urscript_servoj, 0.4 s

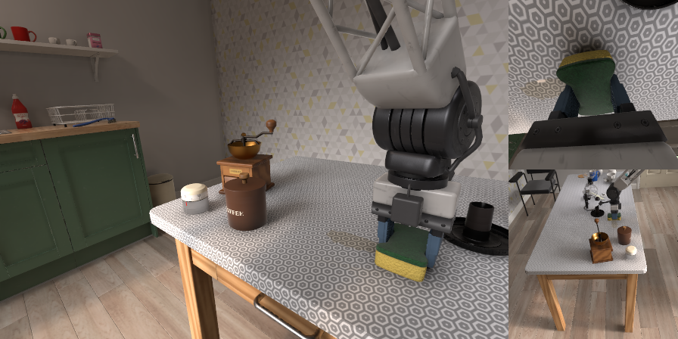R joints -30 32 19 86 0 43 -13, 825 471 23, 0 0 -100, 69 -72 0, 49. Camera 591 157 249, 3 96 -27, 100 -5 -6
servoj([-0.5294, 0.5533, 0.3373, 1.5017, 0.0013, 0.7474, -0.2351])
rq_move(122)

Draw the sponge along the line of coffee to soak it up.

servoj([-0.5049, 0.5619, 0.3350, 1.4901, -0.0037, 0.7528, -0.2564])
rq_move(127)
